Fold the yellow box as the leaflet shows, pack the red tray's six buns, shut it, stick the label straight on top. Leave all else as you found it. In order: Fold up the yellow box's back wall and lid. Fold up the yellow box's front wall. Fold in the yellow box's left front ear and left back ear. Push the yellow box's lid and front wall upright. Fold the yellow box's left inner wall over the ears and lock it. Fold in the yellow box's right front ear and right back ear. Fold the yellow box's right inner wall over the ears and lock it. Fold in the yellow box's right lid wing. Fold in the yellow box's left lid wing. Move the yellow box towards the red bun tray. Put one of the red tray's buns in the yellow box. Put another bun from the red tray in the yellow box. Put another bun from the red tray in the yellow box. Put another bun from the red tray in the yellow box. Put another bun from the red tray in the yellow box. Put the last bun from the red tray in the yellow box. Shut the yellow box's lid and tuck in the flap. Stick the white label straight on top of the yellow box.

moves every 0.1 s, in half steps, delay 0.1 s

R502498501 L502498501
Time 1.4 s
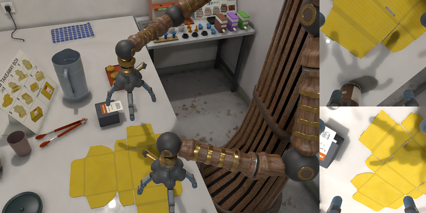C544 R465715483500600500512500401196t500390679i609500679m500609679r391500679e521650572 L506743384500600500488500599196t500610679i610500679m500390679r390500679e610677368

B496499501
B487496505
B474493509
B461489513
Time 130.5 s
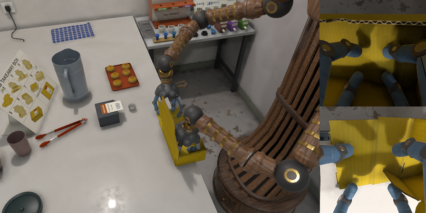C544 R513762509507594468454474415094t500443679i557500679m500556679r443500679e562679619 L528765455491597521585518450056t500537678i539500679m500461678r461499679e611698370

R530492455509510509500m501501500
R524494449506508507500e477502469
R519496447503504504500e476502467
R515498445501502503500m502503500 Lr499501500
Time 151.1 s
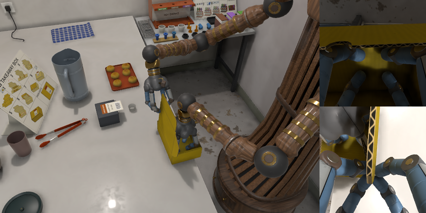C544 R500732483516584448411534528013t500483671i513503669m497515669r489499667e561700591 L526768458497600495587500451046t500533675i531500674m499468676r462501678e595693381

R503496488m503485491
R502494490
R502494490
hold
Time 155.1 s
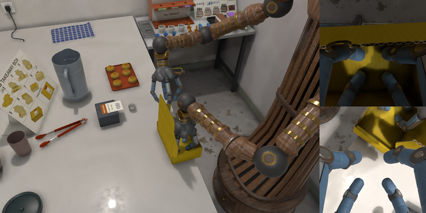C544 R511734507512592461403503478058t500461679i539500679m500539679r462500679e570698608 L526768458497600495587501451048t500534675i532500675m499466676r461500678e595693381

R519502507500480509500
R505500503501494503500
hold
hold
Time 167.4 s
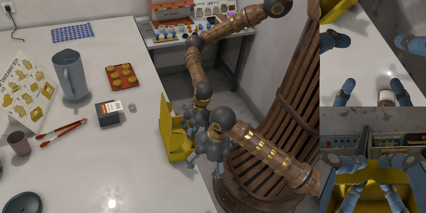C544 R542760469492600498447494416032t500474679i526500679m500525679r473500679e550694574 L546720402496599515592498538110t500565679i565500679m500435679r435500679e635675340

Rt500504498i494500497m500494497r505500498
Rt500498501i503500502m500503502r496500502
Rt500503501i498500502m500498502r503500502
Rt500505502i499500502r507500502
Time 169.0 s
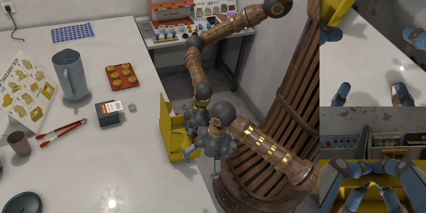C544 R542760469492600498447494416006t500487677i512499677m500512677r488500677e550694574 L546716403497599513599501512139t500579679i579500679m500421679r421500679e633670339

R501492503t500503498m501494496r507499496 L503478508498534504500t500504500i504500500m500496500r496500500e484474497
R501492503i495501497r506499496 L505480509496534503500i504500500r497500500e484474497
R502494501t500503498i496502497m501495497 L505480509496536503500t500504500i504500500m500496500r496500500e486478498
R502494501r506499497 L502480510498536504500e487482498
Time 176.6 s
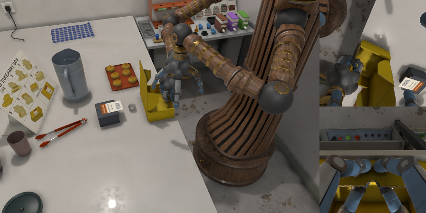C544 R513761537491600498449494414015t500482678i517500677m500516677r484500677e520695643 L520698486498600506490505401196t500609679i610500679m500390679r390500679e595646412

hold
Ri508500501r492500501
Rm500503501
R502498501t500499501i502500501
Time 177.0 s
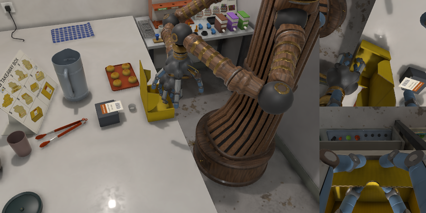C544 R513761537491600498449494414040t500470679i530500678m500530678r470500678e520695643 L520698486498600506490505401196t500609679i610500679m500390679r390500679e595646412

R502476501t500496500i504500500m500504500r496500500
R501444503t500499500i501500500m500501500r499500500e484478497
R501424503t500494500i506500500m500506500r494500500e478468496
R501420503t500495500i506500500m500506500r494500500e477468492
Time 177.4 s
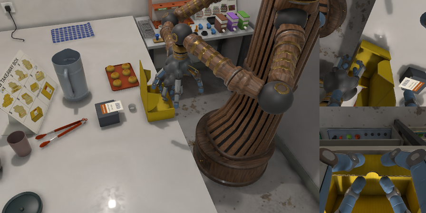C544 R513753537491600498449493414045t500468679i532500678m500532679r468500678e518692643 L520698486498600506490505401196t500609679i610500679m500390679r390500679e595646412

R502440501m500505500e484478492
R502474501
hold
L501498503
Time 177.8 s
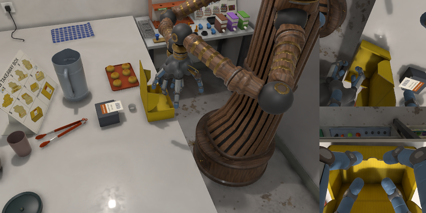C544 R513743537491600498449494414055t500463679i538500678m500537679r462500678e515688642 L520698486498600506490505401196t500609679i610500679m500390679r390500679e595646412

Rt500499500m500501500
R495498529t500498500i502500500m500502500r498500500
R484496572t500499500i501500500m500501500r499500500
R474496601499502502500t500496500i504500500m500504500r496500500e519496595
R474498607t500499500i501500500m500501500r499500500e524492600
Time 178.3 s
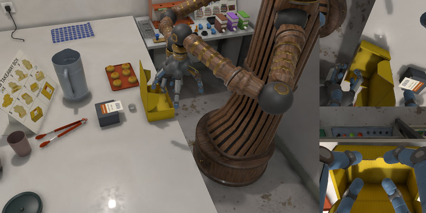C544 R511743544491600498449493414058t500461679i539500678m500539679r461500678e516688649 L520698486498600506490506401196t500609679i610500679m500390679r390500679e595646412

R473498604t500496500i504500500m500504500r496500500e528490595
R470500601e531488590
R467502597501500498500e532486586
R461506597502498496500e532482577
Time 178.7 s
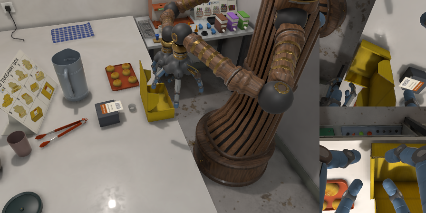C544 R504743567490599497449492414065t500458679i542500678m500542679r458500678e522686672 L520698487498600506490505401196t500609679i610500679m500390679r390500679e595646412

R450510587503496495500e523480559
R438512570503496495500e511480538
R423516546503496495500e495480511
R407518523503496495500e478480485
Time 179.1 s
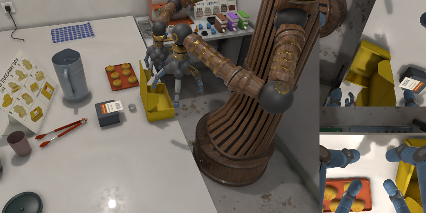C544 R493745586494600498451495413067t500457679i543500678m500543679r457500679e528682687 L520698487498600506490505401196t500609679i610500679m500390679r390500679e595646412

R401520513502496496500e470482470
R400522510502496496500e466482464
R400522510501496498500e464482459
R399520512501496498500e464482454
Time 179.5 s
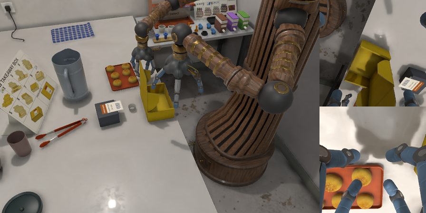C544 R471750589499600499454499411067t500457679i543500678m500543679r457500679e523678682 L520698487498600506490505401196t500609679i610500679m500390679r390500679e595646412

R428514508
R470506503
R497500501501500503500
R504496500
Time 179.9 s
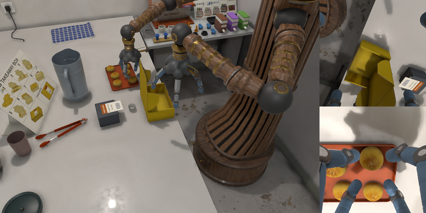C544 R456754591501600500455500411067t500457679i543500678m500543679r457500679e518675675 L520698487498600506490505401196t500609679i610500679m500390679r390500679e595646412

hold
hold
hold
R501500498
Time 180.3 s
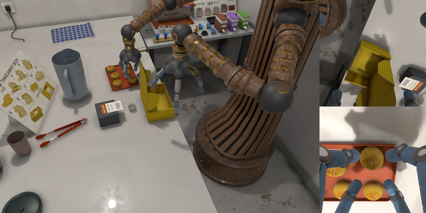C544 R456753591500600500455500410067t500457679i543500678m500543679r457500679e518675675 L520698487498600506490505401196t500609679i610500679m500390679r390500679e595646412

hold
hold
R500504500
R492528498t500502499i498500499m500497499r502500499
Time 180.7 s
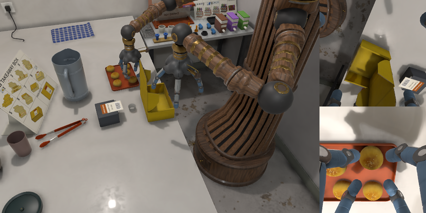C544 R456754591500600500455500411067t500457679i543500678m500543679r457500679e518675675 L520698487498600506490505401196t500609679i610500679m500390679r390500679e595646412

R486552498
R487554498t500501500i499500500m500499500r501500500
R493540501t500501500i499500500m500499500r501500500
R499524502
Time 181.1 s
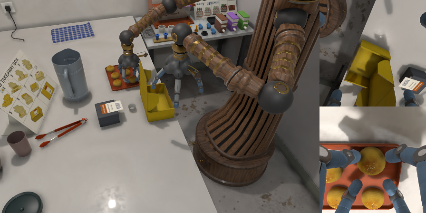C544 R453763590501600500455500410063t500458678i542500678m500541678r458500678e518679671 L520698487498600506490505401196t500609679i610500679m500390679r390500679e595646412

R502514501i499500500m500498500r501500500
R502506501i499500500r501500500
Rt500501500
Ri499500500r501500500
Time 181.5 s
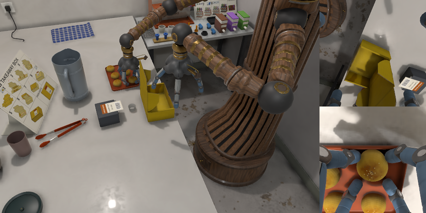C544 R453767590500600500455500410062t500459678i541500678m500540678r459500678e518681670 L520698487498600506490505401196t500609679i610500679m500390679r390500679e595646412

hold
R502496501t500501500i499500500r501500500e493492497
R502476501
R504452502t500501500i499500500m500499500
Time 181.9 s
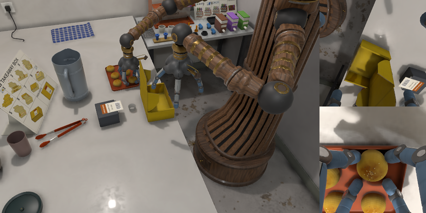C544 R453766590500600500455500411060t500459678i541500678m500539678r460500678e518680671 L520698487498600506490505401196t500609679i610500679m500390679r390500679e595646412

R518436500500502500500t500501500r501500500
R536432499499502502500t500501500i499500500
R564448495498502504500i499500500r501500500e513494533
R589468494498504504500t500503501i497500501m500497501r503500501e523506535
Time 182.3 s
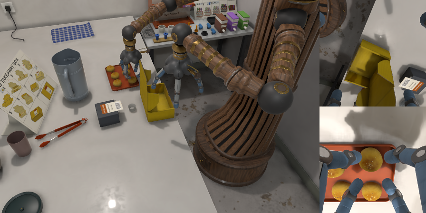C544 R458753590498600500454499411059t500461678i540500678m500539678r460500678e518677675 L520698487498600506490505401196t500609679i610500679m500390679r390500679e595646412

R601480492499504502500t500509501i492500501r508500501e528516531
R602480491499504502500t500504501i491500501m500496501r509500501e527518528
R601480492499504502500t500506500i495500500m500495500r505500500e526518524
R594482493499504502500t500502499m500498499e523516517
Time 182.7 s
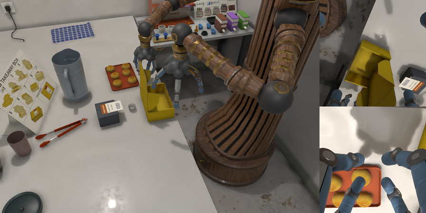C544 R480747588495600499452496413049t500467679i533500679m500536679r467500679e524679684 L520698487498600506490505401196t500609679i610500679m500390679r390500679e595646412

R555490495t500504499i498500499m500496499r502500499
Rt500501500i498500500m500498500r501500500
Rt500502499i497500499m500497499r503500499
R497500501500500500500
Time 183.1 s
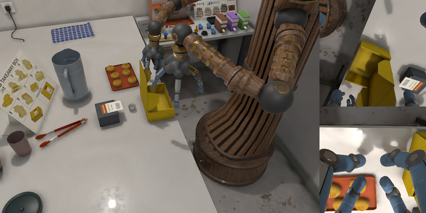C544 R489746587494600498451496413043t500470679i531500679m500532679r469500679e528681687 L520698487498600506490505401196t500609679i610500679m500390679r390500679e595646412

R464508505500500500500t500500499i500500499m500499499r501500499
R424518511502500496500t500497500i502500500m500502500r498500500
R405522513501498494500t500491501i509500501m500508501r491500501
R403524514501498494500t500496501i505500501m500504501r495500501e468482465
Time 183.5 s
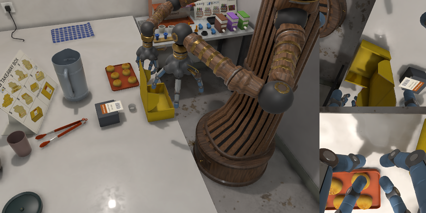C544 R478748588496600499451497413043t500469678i531500678m500531678r470500678e526680684 L520698487498600505490505401196t500609679i610500679m500390679r390500679e595646412

R403524514502498496500t500492501i508500501m500508501r491500501e465480461
R407520514501498498500t500492500i508500500m500508500r492500500e467484458
R441510508500500500500t500493500e479490470
R481502502
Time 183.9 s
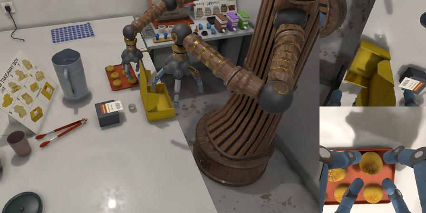C544 R457754591501600500452500412062t500459679i540500679m500540679r460500679e519676676 L520698487498600506490505401196t500609679i610500679m500390679r390500679e595646412

Rr498500500
R504498502
hold
hold
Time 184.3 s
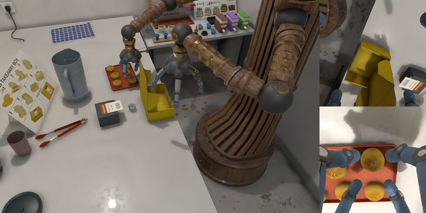C544 R456754591500600500452500413067t500457679i543500679m500543678r457500679e518676675 L520698487498600506490505401196t500609679i610500679m500390679r390500679e595646412

R500520500500496500500i499500500m500499500
R497540501500492500500t500502500i498500500m500498500r502500500
R498542499t500502499i497500499m500497499r503500499
R496534500t500503499i497500499m500497499r504500499
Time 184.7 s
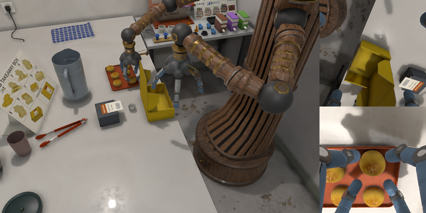C544 R456760591500600500455500411065t500458679i542500679m500542678r458500679e518678674 L520698487498600506490505401196t500609679i610500679m500390679r390500679e595646412

R486518496t500501500i499500500m500499500r501500500
R481506493t500501500i498500500m500498500r502500500
R490512498t500501500
R505522503t500500501i499500500m500500501r501500500
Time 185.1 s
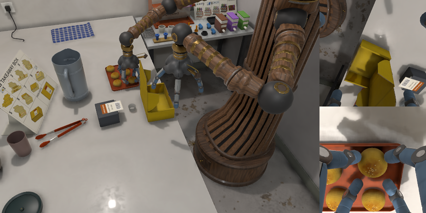C544 R452764590500600500455500411061t500460678i540500678m500540678r460500678e518679671 L520698487498600506490505401196t500609679i610500679m500390679r390500679e595646412

R510516502t500501500i498500500m500498500r502500500
Rt500502500
hold
Ri498500500r502500500
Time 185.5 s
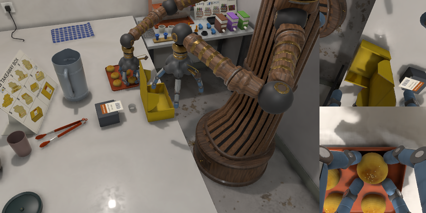C544 R454767590500600500455500411058t500461678i538500678m500538678r462500678e519681671 L520698487498600506490505401196t500609679i610500679m500390679r390500679e595646412

Rt500502500m500498500
Ri498500500r502500500
hold
R501496503t500502499i497500499m500498499r502500499
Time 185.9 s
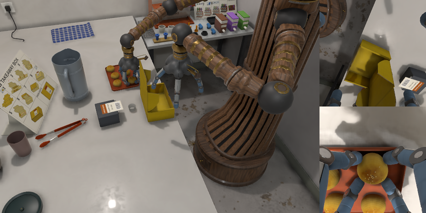C544 R454767590500600500455500411055t500463678i537500678m500537678r464500678e519681671 L520698487498600506490505401196t500609679i610500679m500390679r390500679e595646412

R501478503e493486501
R502456501e490476506
R514436498t500501500m500499500r501500500e494476513
R532430497e500480522
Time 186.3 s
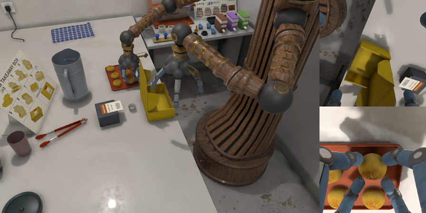C544 R454760590500600500455500411052t500464678i535500677m500535677r465500677e518678672 L520698487498600506490505401196t500609679i610500679m500390679r390500679e595646412

R561446498499502502500e513494533
R588468495498504504500t500499501i501500501m500501501r499500501e525510536
R601478492498504504500t500502501i498500501m500498501r502500501e530518534
R604480491498504504500t500503501m500498501r502500501e528518529
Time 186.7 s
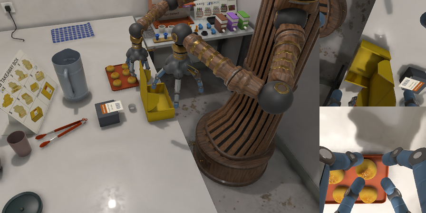C544 R468750589497600499453498412052t500464678i535500678m500535678r465500678e521677680 L520698487498600506490505401196t500609679i610500679m500390679r390500679e595646412

R603480493499504502500t500504501i497500501m500497501r503500501
R600480490499504502500t500501500i500499500m501500500r501500500
R577486483499504502500t500503499i496500499m500496499r504500499
R535494488t500502500i498500500m500497500r502500500
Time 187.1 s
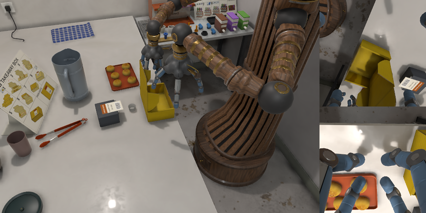C544 R490745587493600498450495413046t500467679i533500679m500533679r468500679e528681687 L520698487498600506490505401196t500609679i610500679m500390679r390500679e595646412

R508500497t500503499i496500499m500496499r504500499
Rt500502499
R490502502500500500500t500497500i503500500m500503500r496500500
R459508507500500500500i504500501m500504501
